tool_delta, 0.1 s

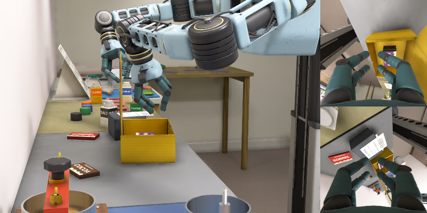R -141 182 1657, 29 84 -46, 91 -40 -15, 18, tips 19 -17 132, 19 17 131, -19 16 131, -19 -17 131. L -9 222 1289, 28 93 23, -96 25 13, 18, tips 19 17 131, 19 -17 131, -19 -17 131, -19 17 131. Base. Camera 385, 0 17 98, 100 0 0

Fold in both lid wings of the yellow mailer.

R488505504499501497501t500501500i500500500m500500500r500500500 L508498485501498497501t500500500i500499499m500500500r500500499 B500500500
